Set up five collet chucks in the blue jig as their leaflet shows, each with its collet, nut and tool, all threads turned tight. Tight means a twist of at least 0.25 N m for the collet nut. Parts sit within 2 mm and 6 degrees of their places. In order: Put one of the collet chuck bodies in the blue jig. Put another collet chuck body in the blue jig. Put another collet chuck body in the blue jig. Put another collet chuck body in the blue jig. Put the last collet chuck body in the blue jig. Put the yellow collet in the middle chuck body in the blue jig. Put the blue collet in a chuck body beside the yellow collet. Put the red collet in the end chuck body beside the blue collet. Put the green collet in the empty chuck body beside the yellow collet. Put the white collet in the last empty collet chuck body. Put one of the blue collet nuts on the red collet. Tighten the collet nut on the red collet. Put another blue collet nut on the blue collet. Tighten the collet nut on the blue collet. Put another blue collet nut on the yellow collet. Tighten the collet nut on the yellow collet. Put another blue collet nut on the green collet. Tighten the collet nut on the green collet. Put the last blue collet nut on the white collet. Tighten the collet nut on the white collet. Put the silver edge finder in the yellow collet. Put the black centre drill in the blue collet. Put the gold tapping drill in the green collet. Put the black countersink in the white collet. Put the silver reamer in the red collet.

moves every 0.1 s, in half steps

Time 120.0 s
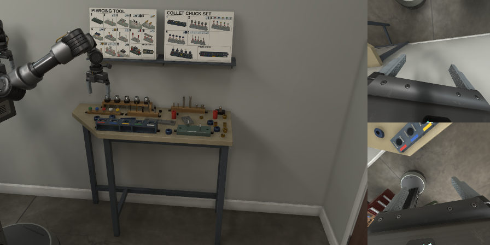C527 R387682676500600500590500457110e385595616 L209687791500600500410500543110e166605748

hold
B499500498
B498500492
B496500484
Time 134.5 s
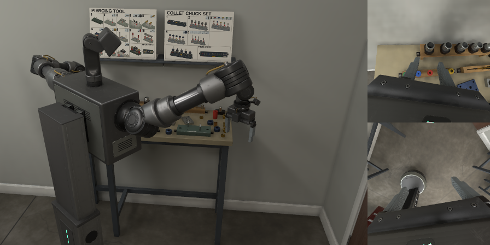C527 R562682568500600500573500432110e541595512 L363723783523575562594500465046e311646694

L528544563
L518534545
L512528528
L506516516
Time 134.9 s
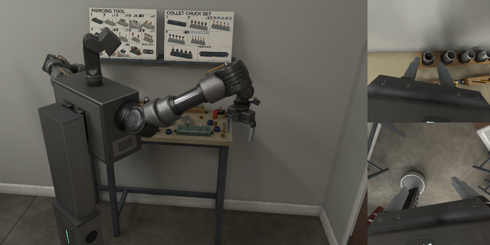C527 R562682568500600500573500432110e541595512 L367730793523575562594500465046e323649702

hold
hold
hold
L503512508
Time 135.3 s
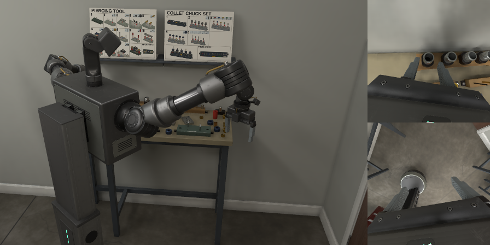C527 R562682568500600500573500432110e541595512 L368731794523574563594500465046e324649702

L505522518
L508530526
L509528528
L508524523
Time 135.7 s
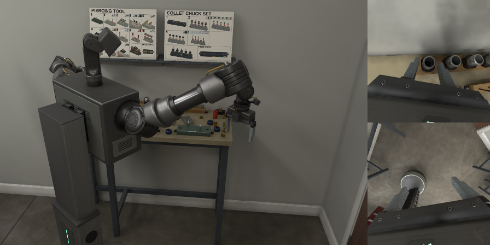C527 R562682568500600500573500432110e541595512 L369737799523575562594500465046e331652705

L506518516
L503510508
hold
L500500500501500502500
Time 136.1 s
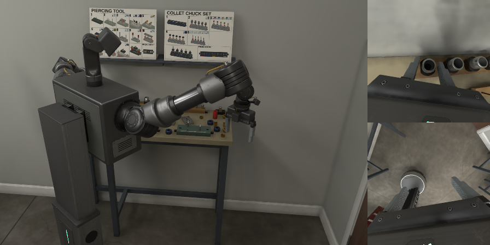C527 R562682568500600500573500432110e541595512 L370739801523574563594500465046e334654707

L499500498501500502460
L500500500500500500460
L498500501500500500460
L500500500500500500465
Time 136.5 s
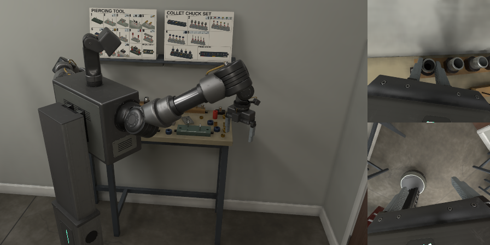C527 R562682568500600500573500432110e541595512 L370739801523574563594500465030e334654707

hold
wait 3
L500480500
L499458498
L499432496
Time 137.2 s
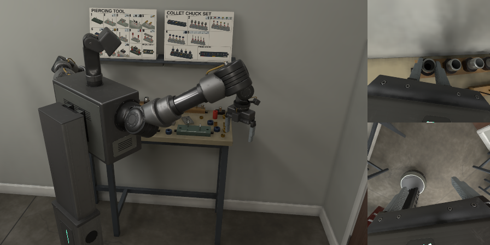C527 R562682569500600500573500432110e541595512 L370735801523575562594500465030e333652706

L502422484
L505434461
L507456435
L507476406
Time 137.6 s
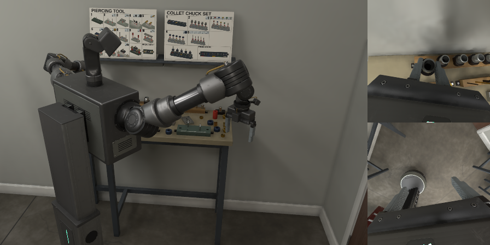C527 R562682568500600500573500432110e541595512 L370724792522575563594501466030e324647702

L509484388
L510488378
L512490374
L511490372
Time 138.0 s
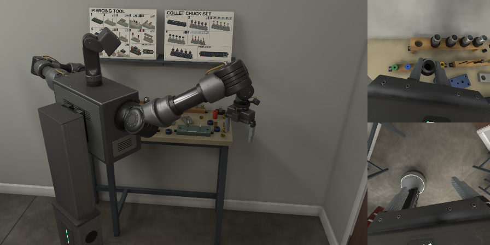C527 R561682568500600500573500432110e541595512 L372722769523574563594501465030e309647693

L513490371
L512490374
L511492372
L510492378
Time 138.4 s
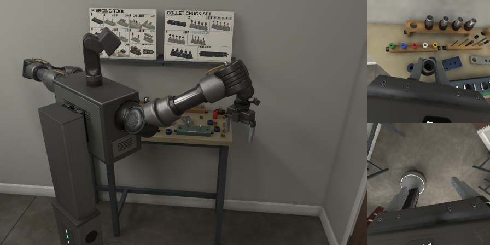C527 R562682568500600500573500432110e541595512 L374721744523574563594501465030e300649685

L509494383
L508500403e491508487
L508506425e498506497
L505518458e500506500
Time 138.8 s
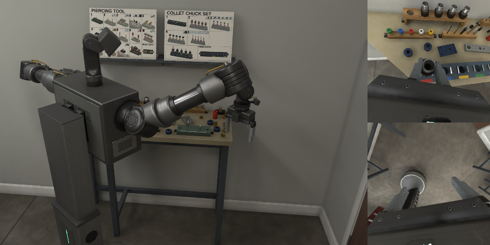C527 R562682568500600500573500432110e541595512 L376721727523574563594500465030e298650682

L503526479
L500520493
hold
hold
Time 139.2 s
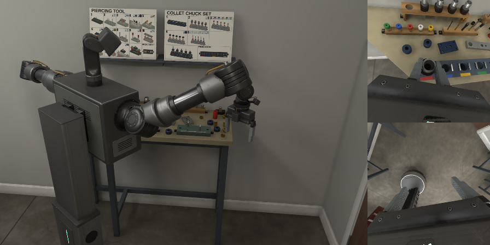C527 R561682568500600500573500432110e541595512 L376725726523574563594500465030e298651682

hold
hold
hold
L502514499
L504530499
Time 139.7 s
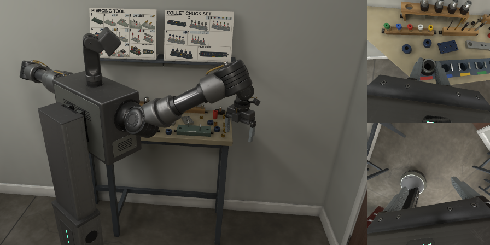C527 R562682568500600500573500432110e541595512 L376726726523574563594500465030e298651683

L503540498
L502536499502500499500
L499528498
L498520497
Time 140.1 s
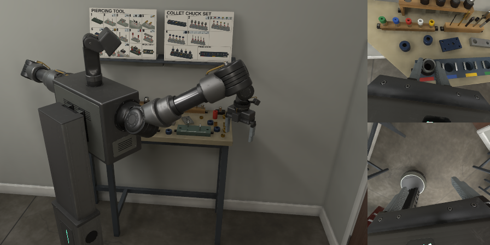C527 R562682568500600500573500432110e541595512 L377733726523574563594500466030e300651684

hold
hold
hold
hold
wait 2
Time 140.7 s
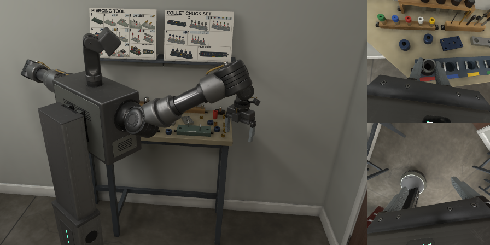C527 R562682568500600500573500432110e541595512 L376735726523574563594500465030e300651685

L502496499
hold
hold
hold
L501502497500500507500
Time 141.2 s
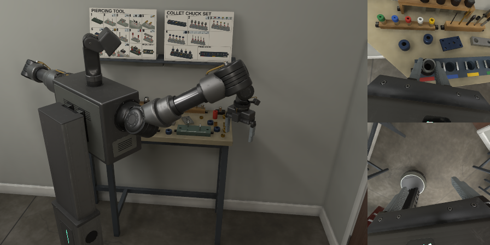C527 R562682568500600500573500432110e541595512 L377735726523574563594500466030e300651685

L501506497502500513500
L503504498503500512500
L506504498501500504500
L502506496498500494500
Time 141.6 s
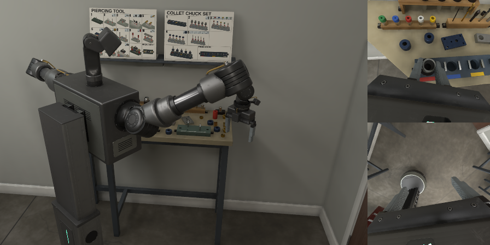C527 R562682568500600500573500432110e541595512 L377736726518575563594506465030e305651689

L498508497498500487500
L496504498499500488500
L498500497500500493500
hold
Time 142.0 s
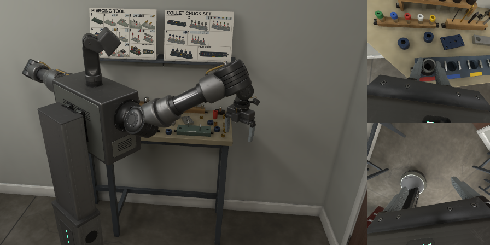C527 R561682568500600500573500432110e541595512 L377738726523574563594500466030e302651686

hold
hold
L502500499500500500514
hold
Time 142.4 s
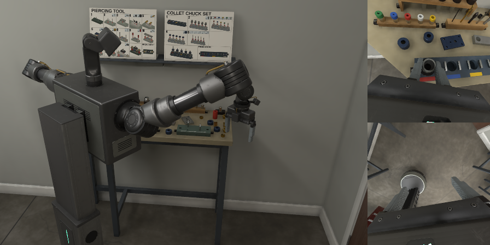C527 R561682568500600500573500432110e541595512 L377738726523574563594500466030e302651686

hold
hold
hold
L497500499
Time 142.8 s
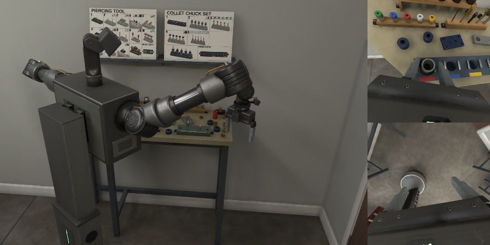C527 R562682568500600500573500432110e541595512 L377738726523574563594500466044e302651686

hold
hold
hold
L502482506500502500503
L502468518
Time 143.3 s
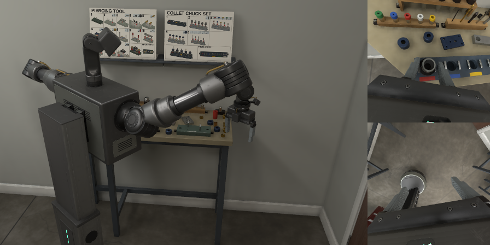C527 R562682568500600500573500432110e541595512 L377737726523574563594500465044e301651686

L503466541
L508476567
L513484595
L516486614
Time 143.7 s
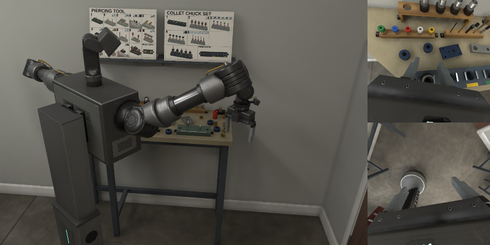C527 R561682568500600500573500432110e541595512 L378731737524574563594500465047e303650687

L515488623
L515486623
L516486624
L516486624
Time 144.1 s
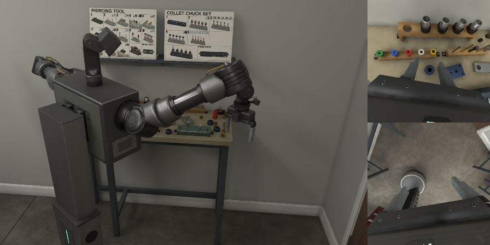C527 R562682568500600500573500432110e541595512 L381729762524574563594500465047e312648695

L516488621
L517488619
L515498601
L513508580
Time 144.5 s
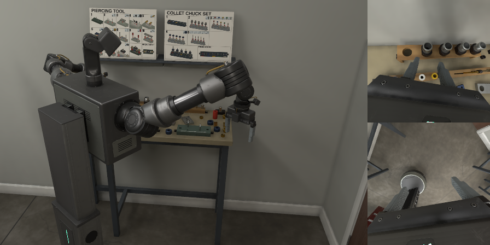C527 R562682568500600500573500432110e541595512 L384727784524574562594500465047e325648703

L511518555
L510520537
L504516517
hold
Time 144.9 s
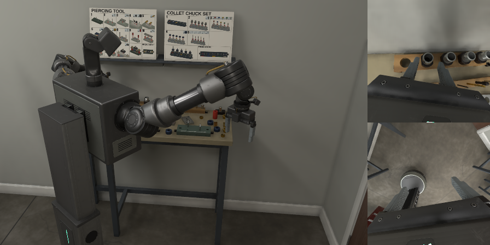C527 R562682568500600500573500432110e541595512 L385731793524574563594500465047e333650706

hold
L499500498
hold
hold
hold
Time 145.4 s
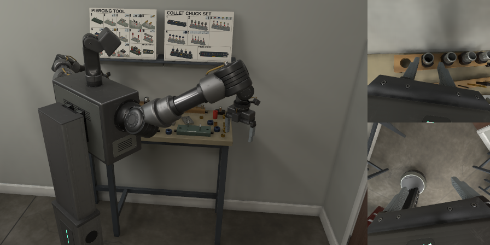C527 R562682568500600500573500432110e541595512 L385731793524574563594500465047e333650706

L498502501
hold
L500500500
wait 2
L504510509
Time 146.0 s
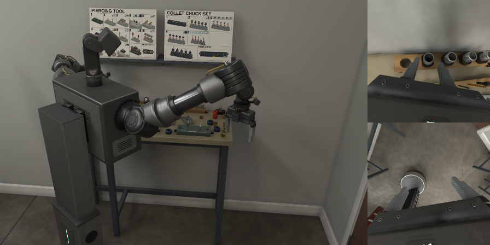C527 R562682568500600500573500432110e541595512 L385731793524574563594500465047e333650706

L507522517498498501500
L508528523
L508528523
L506524520
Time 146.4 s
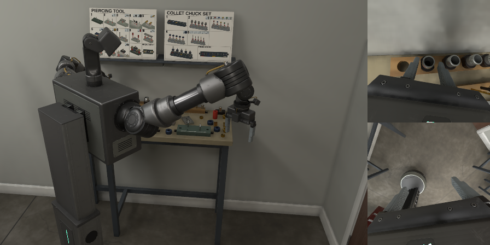C527 R562682568500600500573500432110e541595512 L387736797523575562594500466047e339653708

L507520514
hold
hold
hold
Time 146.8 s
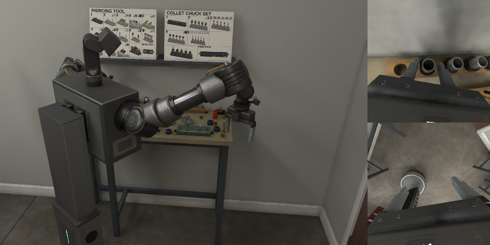C527 R562682568500600500573500432110e541595512 L388739799523575562594500466047e343655709

L498500501500500500460
L498500501500500500460
L500500500500500500460
hold
hold
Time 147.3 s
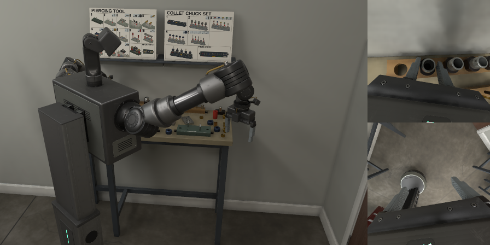C527 R562682568500600500573500432110e541595512 L388739799523575562594500466033e343655709

L500498500500500500460
hold
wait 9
L500478500
L499454498
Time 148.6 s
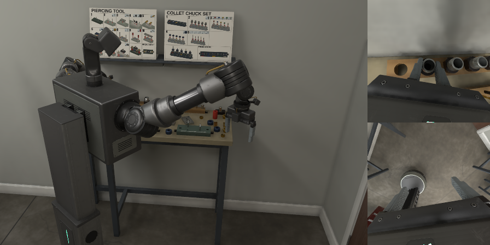C527 R562682568500600500573500432110e541595512 L387738799523575562594500466030e343655709

L501430494e475456495
L502424482
L504436459
L506456433
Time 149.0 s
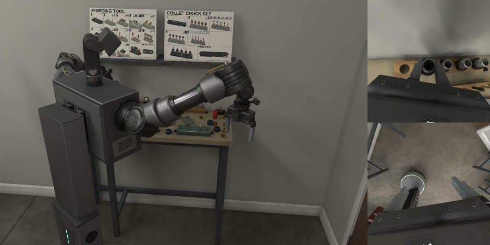C527 R562682568500600500573500432110e541595512 L388725796523575562594500466030e337647708

L510476407
L512486388
L513490376
L515490372
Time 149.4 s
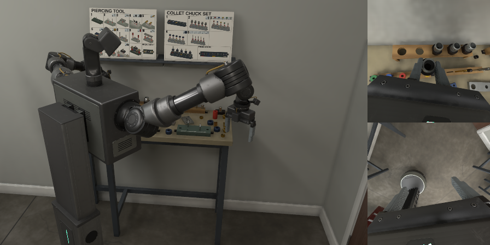C527 R561682568500600500573500432110e541595512 L390722776522575563594501466030e324645703

L517490371
L515490372
L514490373
L515490375e498492501
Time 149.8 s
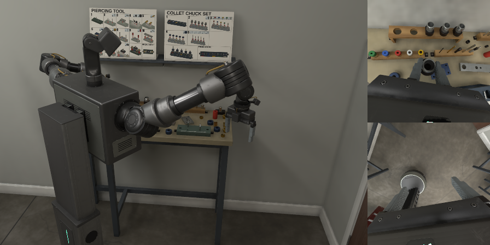C527 R562682568500600500573500432110e541595512 L393721751523575563594500466030e318646699

L513494376e516488509
L513496383
L512502403
L510510428
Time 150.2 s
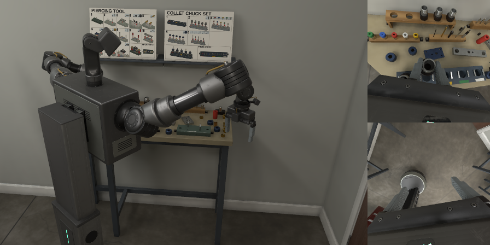C527 R562682568500600500573500432110e541595512 L395720730523575563594500465030e323644702

L506532455
L502550477
L499558491
L498552497
